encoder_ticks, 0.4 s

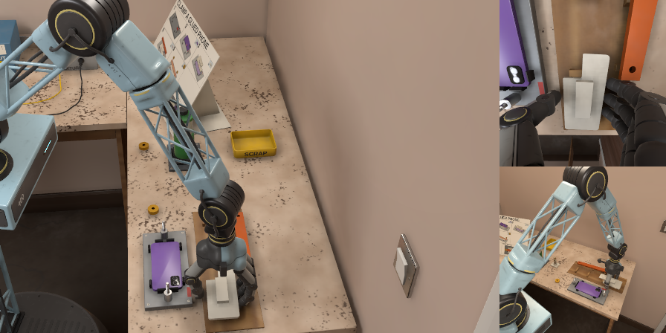R joints 14 40 0 111 0 28 -23, 657 -145 879, 1 0 -100, 99 17 1, 78, tips 0 -52 176, 30 49 178, 0 50 178, -30 50 178. Torso joints 543. Camera 750 -1173 2114, -3 77 -64, 100 7 4
2203,2501,2048,3315,2047,2371,1781,78,0,-52,176,30,49,178,0,50,178,-30,50,178,543

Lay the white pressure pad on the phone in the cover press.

2203,2502,2048,3315,2047,2371,1781,53,0,-45,176,30,43,178,0,43,178,-30,43,178,543
